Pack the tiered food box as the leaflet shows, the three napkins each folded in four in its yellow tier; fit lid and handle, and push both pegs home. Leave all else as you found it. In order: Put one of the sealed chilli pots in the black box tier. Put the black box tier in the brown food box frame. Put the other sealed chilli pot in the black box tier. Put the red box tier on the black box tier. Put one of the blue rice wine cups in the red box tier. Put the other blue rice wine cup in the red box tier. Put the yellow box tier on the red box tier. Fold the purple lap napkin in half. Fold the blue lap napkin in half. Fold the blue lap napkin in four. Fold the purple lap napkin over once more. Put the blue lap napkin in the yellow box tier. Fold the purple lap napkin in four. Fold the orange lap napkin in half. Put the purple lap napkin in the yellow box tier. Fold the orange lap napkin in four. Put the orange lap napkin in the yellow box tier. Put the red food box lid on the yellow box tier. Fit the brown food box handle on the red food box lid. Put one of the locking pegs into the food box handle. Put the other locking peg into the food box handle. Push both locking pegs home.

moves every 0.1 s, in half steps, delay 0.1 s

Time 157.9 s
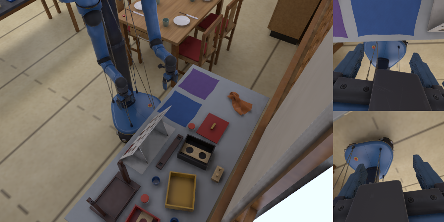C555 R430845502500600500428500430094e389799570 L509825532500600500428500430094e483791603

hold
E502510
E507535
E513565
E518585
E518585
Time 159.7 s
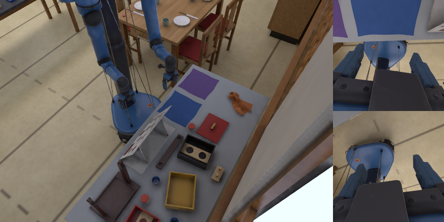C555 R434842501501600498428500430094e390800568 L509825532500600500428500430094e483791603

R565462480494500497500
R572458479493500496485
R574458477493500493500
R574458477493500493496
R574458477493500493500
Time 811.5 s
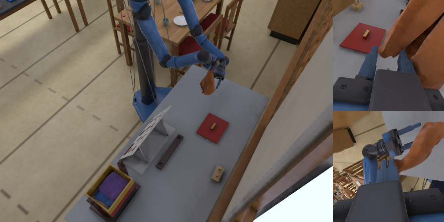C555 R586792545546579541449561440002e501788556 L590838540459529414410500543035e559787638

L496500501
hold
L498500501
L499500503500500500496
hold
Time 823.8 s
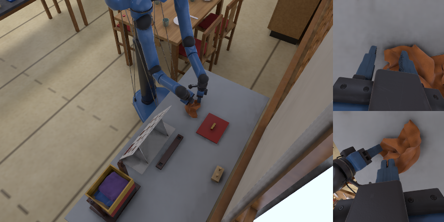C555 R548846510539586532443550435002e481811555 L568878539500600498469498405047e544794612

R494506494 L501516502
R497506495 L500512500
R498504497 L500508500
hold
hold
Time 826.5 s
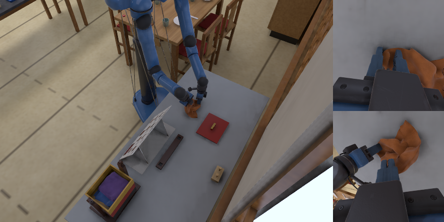C555 R547847509539586532443550435002e481811555 L568882536499600498469498405024e546788606

L497506499503500501495
L497506499
L499506498500500500496
L498506497
L497506499501500502494
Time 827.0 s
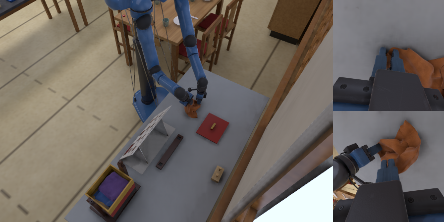C555 R547847509539586532443550435002e481811555 L567882535500600497469497405012e546786604

L497506499503500501494
L497506499502500499495
L496506498500500500495
hold
L497504499
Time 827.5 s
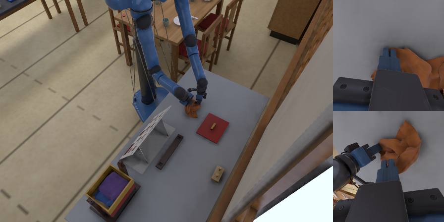C555 R547847509539586532443550435002e481811555 L567882534500600497468498405002e546782600

hold
L498506504
R499500498 L498506504
hold
hold
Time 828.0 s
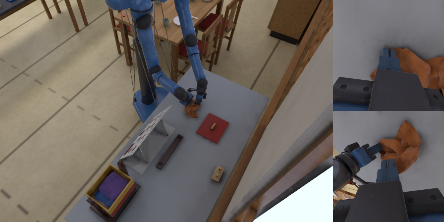C555 R547847509539586532443550435002e481811555 L567882533500600497468497405002e547781600

hold
L498504504
R503500501 L498502504
R501498502 L498500504
R501496502 L499496503
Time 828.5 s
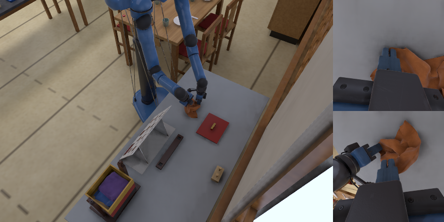C555 R547847509539586532443550435002e481811555 L567882533500600497468497405002e546782601

R502496503 L499492503
R503494505 L502490503
R505492508500498500500 L505484508498500501500
R508490512 L510476515494502502500
R508488512499498498500 L511474521492504503500
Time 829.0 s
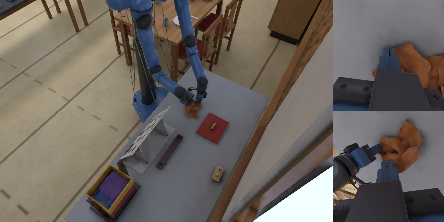C555 R548846510539586533443550435002e481811555 L567879534499600497468497405002e545788606

R509488513501496497500 L511474524492504503500
R509488513501496497500 L511472524492504503500
R508488512 L514472525494504502500
R508490512499498498500 L513474523494504502500
R510490512501496497500 L513474523492504503500
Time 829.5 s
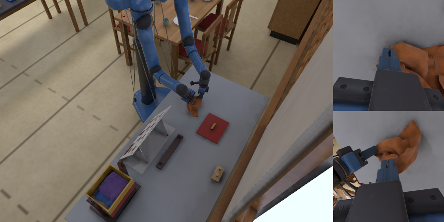C555 R551843513539586533446551433002e481811556 L571871540497599490465489407002e544799620

R510488512501496497500 L513472523492504503500
R509488513499496498500 L513472523492504503500
R509488513 L513474523492504503500
R509488513502498499500 L513474523494504502500
R508490512501496497500 L513472523494504502500
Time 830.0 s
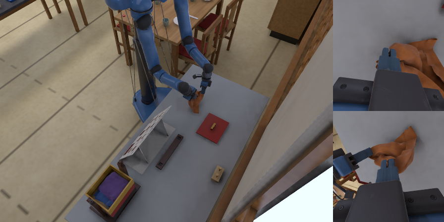C555 R554840517540585534449552431002e482811557 L575863547494598482462481410002e543805631

R508490512 L513474523492504503500
R509490513 L513474523492504503500
R510490515500498500500 L513472523492504503500
R510490515 L513472523492504503500
R509492513501498497500 L513476523494504502500
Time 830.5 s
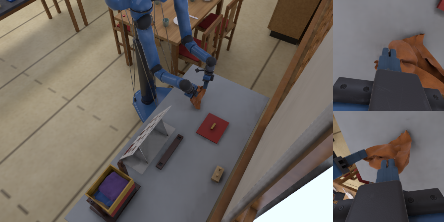C555 R556837520540585535451552430002e483811557 L578856553491597476459474413002e543808636

R509492513 L515476523494502502500
R509492513 L515476526494502502500
R510492515500498500500 L515476526492504503500
R510492515 L515478526492504503500
R510492515 L515480526493502500500
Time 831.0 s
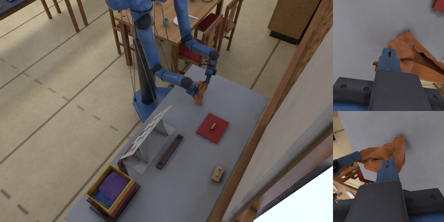C555 R559835524540584536452553430002e483811558 L582849560488594469457467416002e544810642

R510494515 L518480527493502500500
R509494513 L518480527494502502500
R509494513 L516482528494502502500
R510494515 L518482527494502502500
R508494516 L518480527494502502500
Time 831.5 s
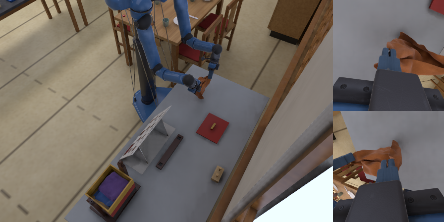C555 R562833528540584536453553430002e484811559 L587843568486592463455461420002e544811647

R508494516 L519480528493502500500
R510494515 L517482530493502500500
R510494515 L516482528494502502500
R509494513 L518482527494502502500
R509494513 L518480527494500502500
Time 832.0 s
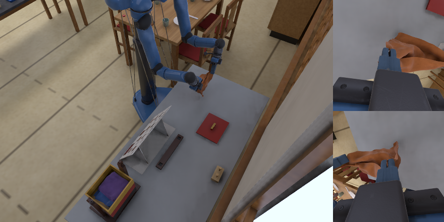C555 R564832532540584536453553430002e485811560 L592838576485589457454455423002e545812651

R508494516 L518480527493502500500
R508494516 L518480527493502500500
R510496515 L517482530494502502500
R509496513 L515484526494502502500
R508494512 L514484522494502502500
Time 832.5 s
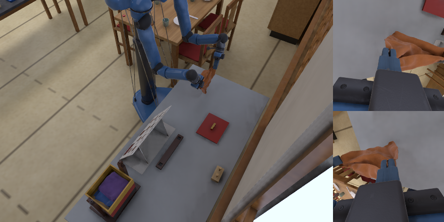C555 R567831536540584536453553430002e486811561 L597833583483586452454450427002e546812653

R507496510 L512486518
R503498508 L509490513497500499500
R501498504
L501498502
hold
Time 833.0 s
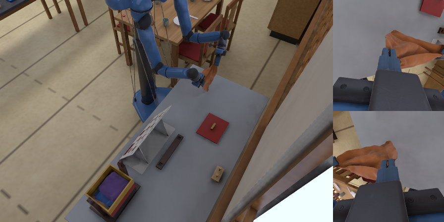C555 R568830538540584536453553430002e486811562 L600830587483584449453447429002e547812655

L500500500
hold
hold
hold
hold
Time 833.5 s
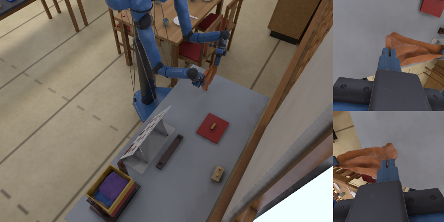C555 R568830538540584536453553430002e486811562 L600830587483584449454448429002e547812655

hold
hold
hold
hold
hold
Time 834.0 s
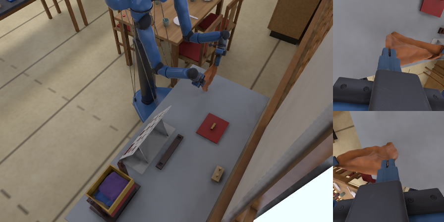C555 R568830538540584536453553430002e486811562 L600830587483584449454448429002e547812655

hold
hold
hold
hold
hold
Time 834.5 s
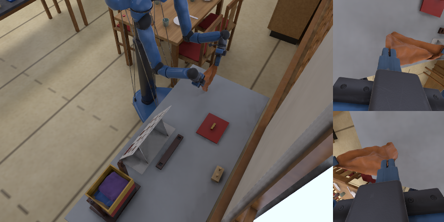C555 R568830538540584536453553430002e486811562 L600830587483584449454448429002e547812655

hold
hold
hold
hold
hold
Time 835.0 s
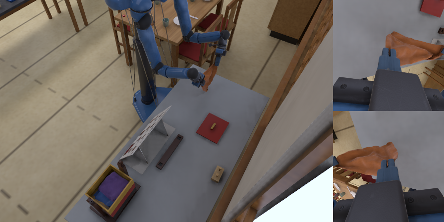C555 R568830538540584536453553430002e486811562 L600830587483584449454448429002e547812655

hold
hold
hold
hold
hold
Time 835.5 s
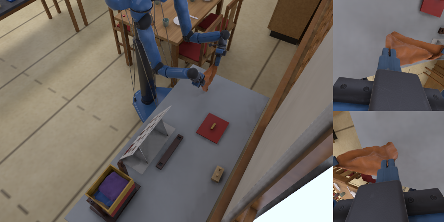C555 R568830538540584536453553430002e486811562 L600830587483584449454448429002e547812655

hold
hold
R499500498 L502500503
R497500495 L503500505
R497498495 L503498505
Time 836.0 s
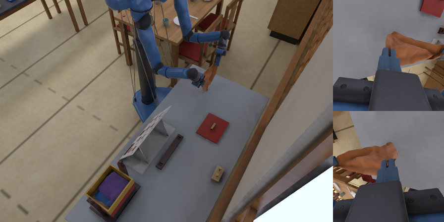C555 R568830538540584536453553430002e486811562 L600830587483584449454448429002e547812655

R496498493 L502498506
R496500493 L503500508
R496500493 L504500509
R495500492 L505500508
R495500492 L504498507
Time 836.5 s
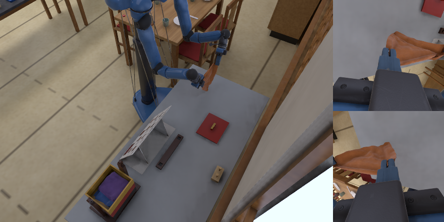C555 R567830536540584536453553430002e486811561 L601830589483584449454448429002e547812655

R495498492 L504498507
R495498492 L505500508
R496500493 L505500508
R496500493 L503500508
R495500492 L503498508
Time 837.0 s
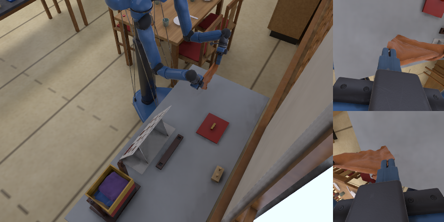C555 R566830534540584536453553430002e486811561 L603830591483584449454447429002e548812656

R495500492 L505498508
R493500493 L505500508
R493498493 L505500508
R496498493 L503500508
R501500502 L499500498
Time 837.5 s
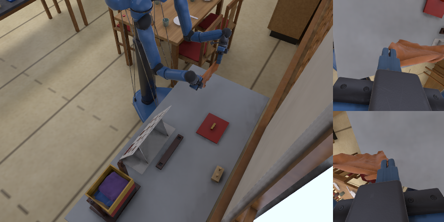C555 R564830532540584536453553430002e485811560 L604830593483584449454447429002e548812656

hold
L499498498
hold
hold
hold
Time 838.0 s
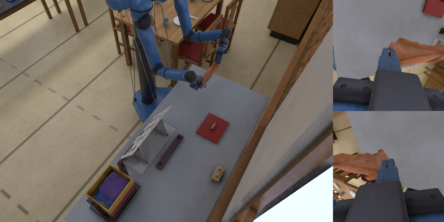C555 R565830533540584536453553430002e485811560 L604830593483584449454447429002e548812656

hold
hold
hold
hold
hold
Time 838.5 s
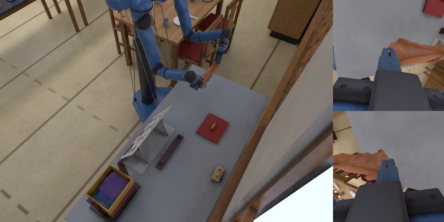C555 R565830533540584536453553430002e486811560 L604830592483584449454447429002e548812656

hold
hold
hold
hold
hold
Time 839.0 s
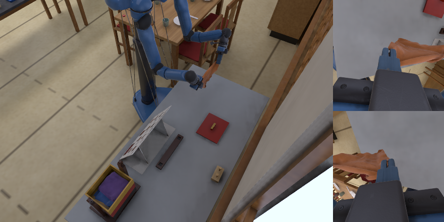C555 R565830533540584536453553430002e486811560 L604830593483584449454447429002e548812656

hold
hold
hold
hold
hold
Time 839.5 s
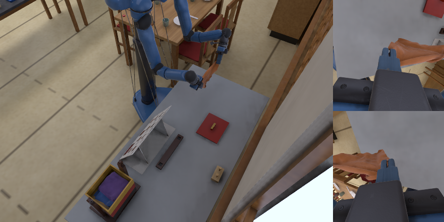C555 R565830533540584536453553430002e486811560 L604830593483584449454447429002e548812656

hold
hold
hold
R493498504497500499500 L494498506499500498500
R489498512496500498500 L487498513
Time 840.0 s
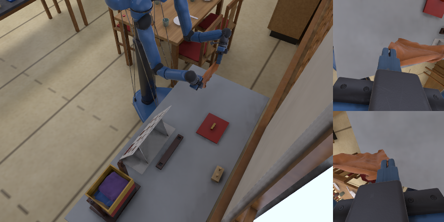C555 R564830533541584536453553430002e485811561 L603830593483584449454447429002e547812656

R482498519498502497500 L480498518498498497500
R475498524498502497500 L475496521497498495500
R472496526497502495500 L470496524497498495500
R471496529496502493500 L468496528497496495500
R472498530497502495500 L468498528497496495500
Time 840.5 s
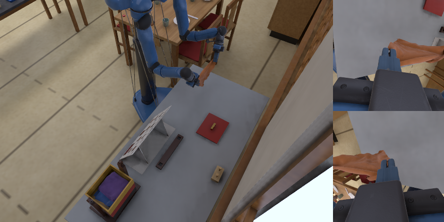C555 R559829539544583533453553429002e479813566 L597830598487583446453447429002e540814660

R472498530497504495500 L470498527497496495500
R471498529497504495500 L469498525497498495500
R471502529497502495500 L469502525497498495500
R473510528 L472512523
R477518523499500498500 L477520520
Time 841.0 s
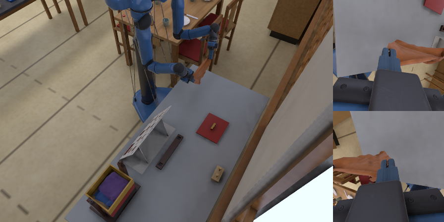C555 R551830547549582528453553429002e468815576 L589830606493582443453447429002e527815667

R485526514500500500500 L486526512501502502500
R493530507502498503500 L493530504502502503500
R497532502502496503500 L498532501502502503500
R502530499502496503500 L502532499502504503500
R502530499501498504500 L504528499502504503500
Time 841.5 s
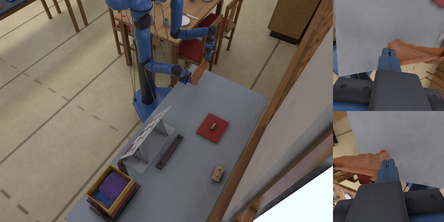C555 R548838550547583531454553429002e462815580 L586839608490583445453447430002e522815669

R503528498501498504500 L506526498502502503500
R507528496502498503500 L507528496502502503500
R510526493502498503500 L510528493502502503500
R511526491502498503500 L512526492502502503500
R511526491502496503500 L512524492502502503500
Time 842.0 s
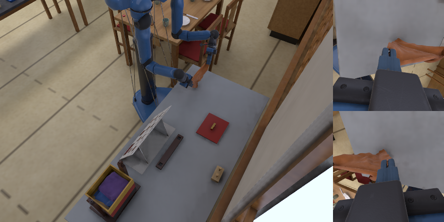C555 R550845549544584533453553429002e464815579 L588846606486583446453447429002e524815668

R512526492 L513524494502502503500
R512526492499498503500 L513524494502502503500
R512524492501498504500 L512524492501502502500
R513524491502498503500 L513524491501502502500
R513524491501498502500 L514526493502502503500
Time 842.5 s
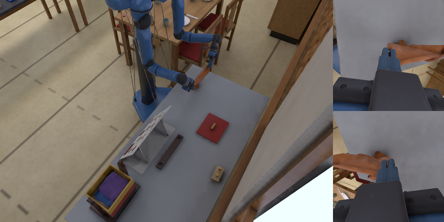C555 R554853547540584536453553429002e469815575 L592854604482584448453447430002e530815666

R512524490501498502500 L514524493502502503500
R512524490502498503500 L514522493503502501500
R515522490502498503500 L513522491503502501500
R517520489 L515522490501502502500
R517520489499498503500 L518520491501502502500
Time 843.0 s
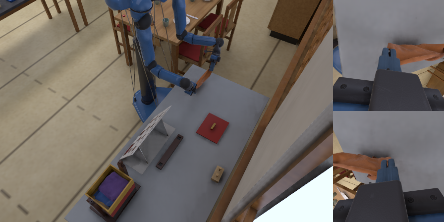C555 R558860544538584538453553429002e474815571 L596860601479584450453447429002e535815663

R518520488 L519518490501502502500
R518518488501498502500 L520518487502502503500
R519516485501498502500 L520516487502502503500
R519518485502498503500 L520516487501502502500
R518518488 L521516489501502502500
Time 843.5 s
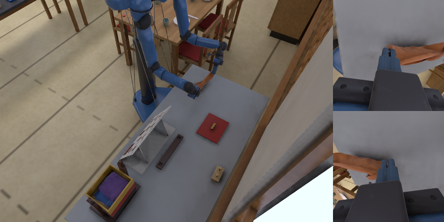C555 R563865540536585540453553429002e479814567 L601865598476584452453447430002e541814660

R520516487501498502500 L519516490
R520516487499498503500 L519516490501502502500
R520516487499498503500 L520516487
R520516487501498502500 L520516487501502502500
R517516486501498502500 L519516490504502502500
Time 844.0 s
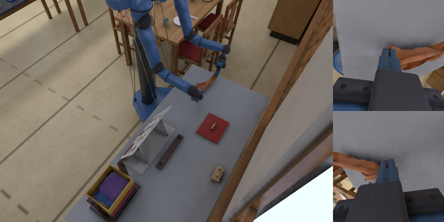C555 R568870537533585541453553429002e486811562 L606870594474584453453446430002e549811656

R517516486501498502500 L521516489
R518518488501498502500 L519518490501502502500
R518516488499498503500 L518516491501502502500
R515514490499498503500 L516514492501502502500
R512510492501498502500 L512512492
